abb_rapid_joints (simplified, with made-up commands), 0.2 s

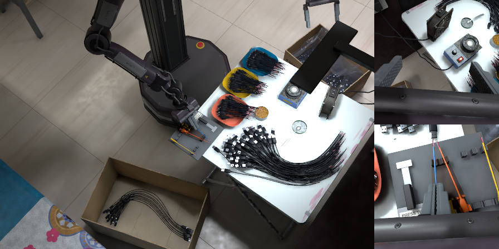R joints -4 41 -44 82 2 -28 -126, 425 -270 37, 55 2 -84, 4 -100 0, 1. L joints -7 44 11 96 -58 -16 -140, 522 357 282, 60 -34 -72, -49 -87 0, 110. Torso joints 746. Base. Camera 1133 -769 1794, -38 24 -89, 65 75 -7
T_ROB_R: MoveAbsJ [-4.0,41.3,-43.8,82.4,1.8,-28.2,-125.8], v10, fine, tool0;
T_ROB_R: g_MoveTo 0.9;
T_ROB_L: MoveAbsJ [-6.9,43.9,11.4,96.0,-57.9,-16.3,-139.6], v10, fine, tool0;
T_ROB_L: g_MoveTo 110.0;
Set_torso [746.0];
Set_base [0.0,0.0,0.0];

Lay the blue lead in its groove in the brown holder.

T_ROB_R: MoveAbsJ [-3.4,40.3,-44.3,80.4,2.1,-27.3,-126.1], v40, fine, tool0;
T_ROB_R: g_MoveTo 10.9;
Set_base [-0.1,-0.1,0.0];
